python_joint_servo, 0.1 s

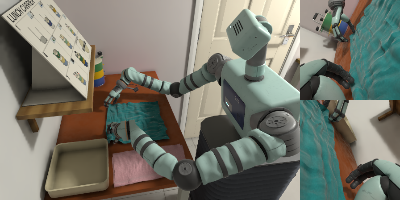R joints 40 30 16 79 86 -84 -37, 643 -332 23, 40 8 -91, 59 74 32, 44, tips 12 11 104, 18 68 105, 4 67 105. L joints 79 25 -64 72 73 -42 -1, 628 -83 24, 34 -11 -93, -30 93 -22, 44, tips 12 -11 104, 18 -68 105, 4 -67 105. Torso joints 175. Base. Camera 551 629 753, -11 -80 -59, -99 13 1
right.servo_j([0.696, 0.530, 0.281, 1.386, 1.497, -1.470, -0.643])
right.gripper.move(0.044)
right.move_thumb(0.012, 0.011, 0.104)
right.move_index(0.018, 0.068, 0.105)
right.move_middle(0.004, 0.067, 0.105)
left.servo_j([1.375, 0.441, -1.112, 1.260, 1.276, -0.733, -0.026])
left.gripper.move(0.044)
left.move_thumb(0.012, -0.011, 0.104)
left.move_index(0.018, -0.068, 0.105)
left.move_middle(0.004, -0.067, 0.105)
torso.move(0.175)
base.move(0.000, 0.000, 0.000)

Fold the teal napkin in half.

right.servo_j([0.702, 0.538, 0.280, 1.389, 1.503, -1.478, -0.630])
right.gripper.move(0.045)
right.move_thumb(0.012, 0.010, 0.104)
right.move_middle(0.004, 0.068, 0.104)
left.servo_j([1.383, 0.445, -1.108, 1.262, 1.289, -0.741, -0.027])
left.gripper.move(0.045)
left.move_thumb(0.012, -0.010, 0.104)
left.move_index(0.017, -0.069, 0.105)
